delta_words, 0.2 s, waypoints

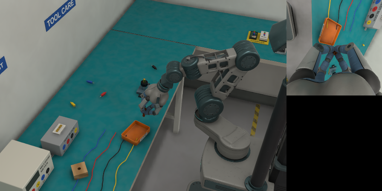R 14 1127 1205, -45 89 8, -51 -33 79, 7, tips 0 -12 157, 13 0 156, 0 14 158, -14 0 156. Camera 1275, 0 65 76, 100 0 0

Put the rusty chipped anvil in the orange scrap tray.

R right 1 down 1 near 13 ccw 2 close 7t500517490i478500486m500474484r522500486
